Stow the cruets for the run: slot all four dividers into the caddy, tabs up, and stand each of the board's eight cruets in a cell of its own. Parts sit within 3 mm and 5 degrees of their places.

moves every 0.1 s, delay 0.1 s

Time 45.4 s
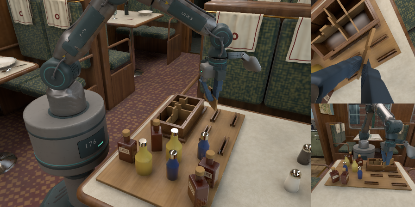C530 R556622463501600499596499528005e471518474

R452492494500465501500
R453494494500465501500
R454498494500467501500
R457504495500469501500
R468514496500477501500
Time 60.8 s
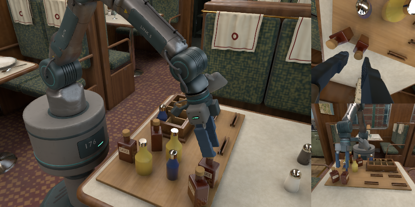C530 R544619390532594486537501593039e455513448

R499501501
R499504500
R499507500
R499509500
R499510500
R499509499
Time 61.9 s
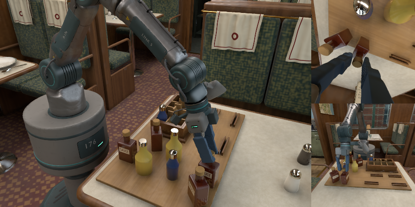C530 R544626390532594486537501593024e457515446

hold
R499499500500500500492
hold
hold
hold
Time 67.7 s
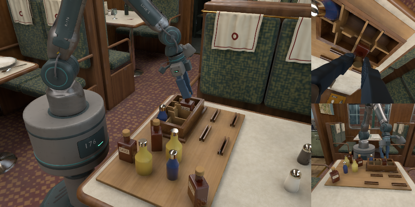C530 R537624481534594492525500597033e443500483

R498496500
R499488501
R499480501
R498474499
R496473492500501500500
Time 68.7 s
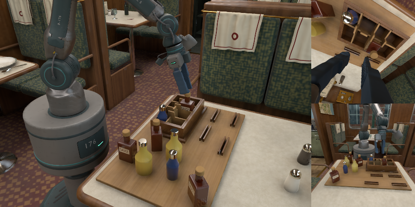C530 R533611466533594490531499595039e433497480

R483500441500508501500
R483500441499508501500
R484501441499508501500
R484501443499508501500
R485504448499508501500
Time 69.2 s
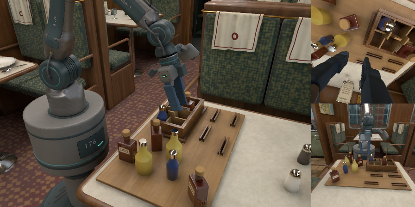C530 R525611435530595486544499590039e432497472

R488509459499507501500
R492513472
R496513485499502500500
R497510494
hold
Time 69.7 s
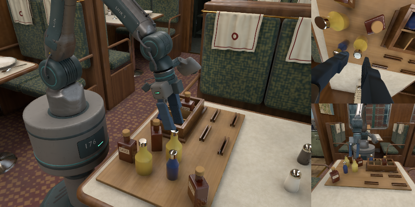C530 R520617416527595484552500585039e435499465

hold
hold
hold
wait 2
R500499501
hold
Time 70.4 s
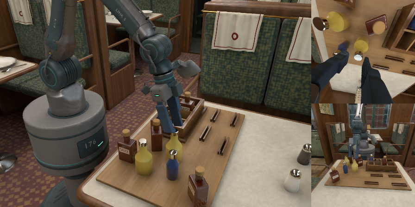C530 R520618416527595483553500585039e436500465

hold
hold
R499501500
R498504500
R498508500
R499510500
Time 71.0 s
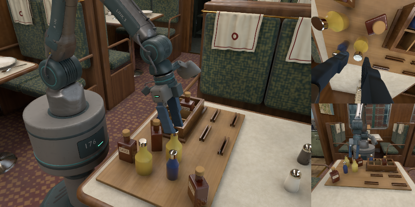C530 R520619416527595483553500585039e437500464

R499511499
R498509499
R498506500
R499503500500500500478
hold
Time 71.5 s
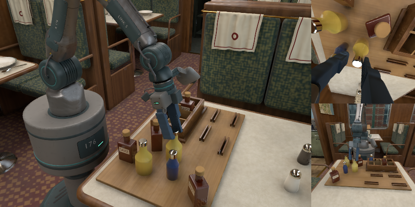C530 R520624416527595483553500585039e439501463

R499499499
hold
hold
hold
hold
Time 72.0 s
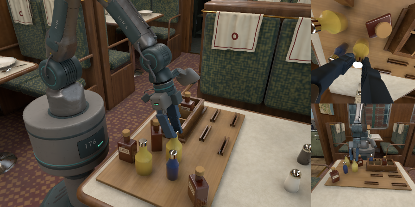C530 R520625415527595483553500585025e440501462

hold
R499490501
R500480504
R502468514499497500500
R504461527500494500500
R507462541500491500500
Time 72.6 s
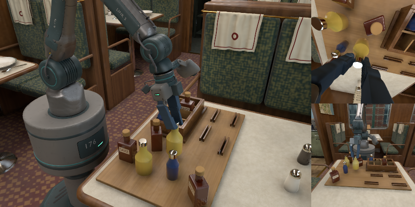C530 R520616419527595483550501586025e436499465

R510469551500488500500
R512478558500486500500
R512484560501486499500
R511488560501486499500
R510489557501487500500
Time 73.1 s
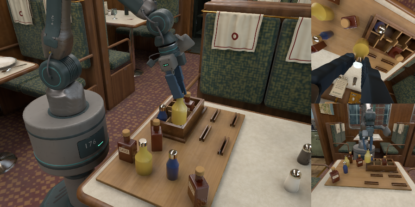C530 R526603447530595489531501595025e427496476

R508493550501489500500
R507496540501491500500
R504501525501494500500
R502505512500497500500
R500504504
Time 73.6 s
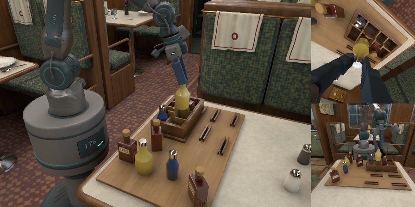C530 R530602468531595494515501599025e426495480

hold
hold
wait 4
R498499499
hold
hold
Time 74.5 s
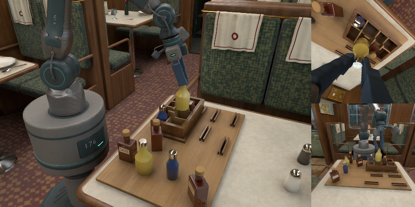C530 R530603468531595494515501599025e427496480

hold
R499501500501499499500
R499505500502499499500
R498510499
R498514500
R499519500
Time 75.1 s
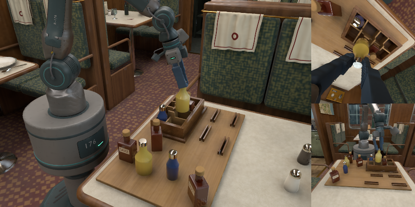C530 R530606468532595497514499599025e428496479

R499523500
R498524499
R498522499
R498518500
R499513500
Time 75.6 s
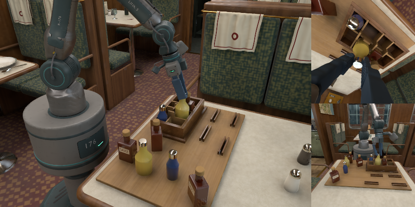C530 R530619468532595497514499599025e435498479

R499507500
R498503500
R498500500
hold
hold
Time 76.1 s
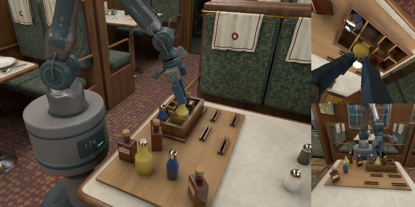C530 R530623468532595496514499599025e438499478

R499498500500500500500
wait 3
R499499500500500499510
R499499500500500499506
R499499500500500500500
hold
R498496500
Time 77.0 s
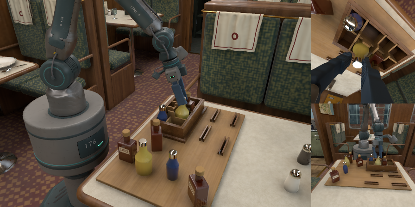C530 R530623468532595496514499599031e438499478

R498488501
R498480500500501500500
R499474498
R500474491500502500500
R501480476500505500500
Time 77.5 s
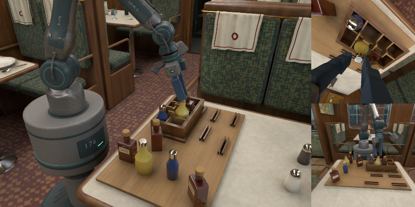C530 R530616468532595496515499599031e434497479

R501489460500509500500
R502497447500512500500
R502501440500514500508
R502503438499515500500
R502502438499515499500
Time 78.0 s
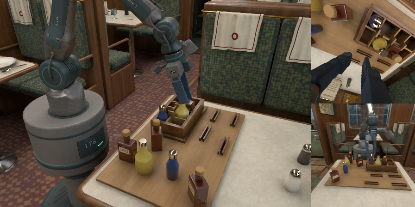C530 R531611446531595492531499595031e435498474

R502502438498514499500
R502503437498514500500
R502503438499515500500
R502503438499515500500
R502503438498515500500
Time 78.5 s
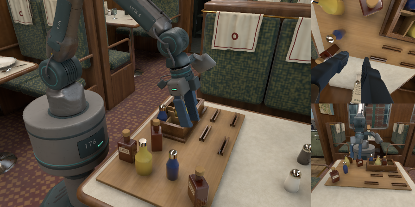C530 R533613413527595483555499584039e443503462

R502503438498514500500
R502502440498514499500
R502503446498513499500
R501504455499510500500
R501506466499508500500
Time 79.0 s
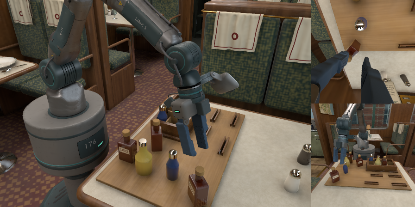C530 R535615382522594476574499567039e452511448

R500508481
R500507493498502500500
R500503498
hold
hold
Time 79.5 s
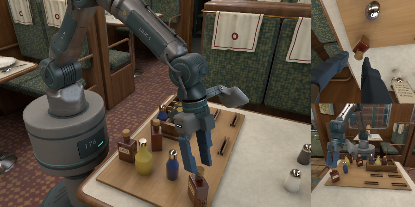C530 R535619372520594473579501561039e455515443

hold
hold
hold
R500498502
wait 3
R499501501
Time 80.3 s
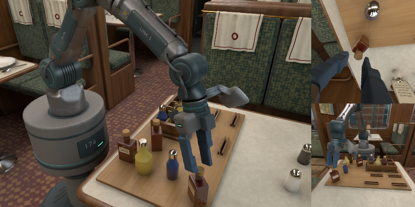C530 R535619372520594473579501561039e455515443

R498504500
R498508500
R498510500
R499510500
R499508500
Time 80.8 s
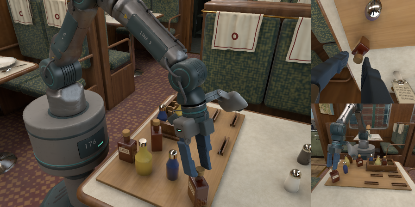C530 R535623372520594473579501561039e456516442

R499505500
R499503501500500499477
R498501500
R498499500
hold
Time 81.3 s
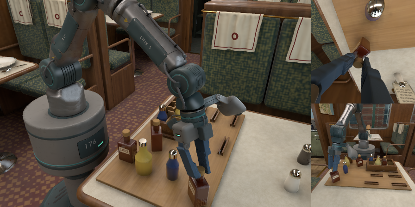C530 R535626372521594473579500561024e457517441

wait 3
R500490503500499500500
R501481508500498500500
R503472523500494500500
R505469539500489500500
R506472553500485500500
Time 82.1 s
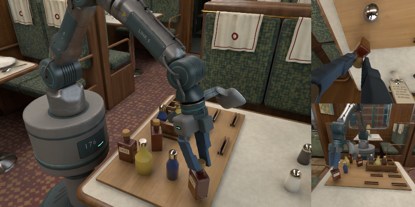C530 R535620376522594475576500564024e454514444

R505479559500484500500
R502485562500483501500
R498487563500482501500
R495487564501482500500
R491487563501482500500
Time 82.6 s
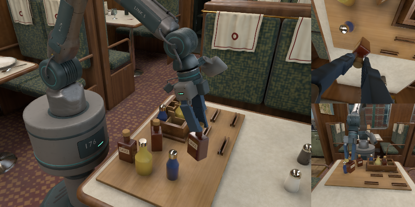C530 R537610406528594481554501584024e445504460

R487487562501482500500
R484488561501482500500
R481488559501483501500
R480489555500484501500
R481491547500486500500
